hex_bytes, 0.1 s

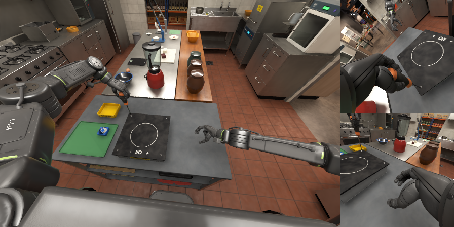R 152 547 275, -52 85 -8, -15 -1 99, 44, tips 12 11 104, 20 67 105, 5 68 105, -8 34 55, -18 33 50. L -274 460 481, -1 100 0, -99 -1 14, 24, tips 12 -19 104, 19 -55 105, 5 -58 105, -9 -36 47, -18 -35 43. Base. Head 6 52. Camera 720, 0 78 62, 100 0 0

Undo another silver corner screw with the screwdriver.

8008008008008008007348008008008008008008008008008008008008008008008107F2801800800800E0D800800800800800800800800800800800800800800800800800800800800
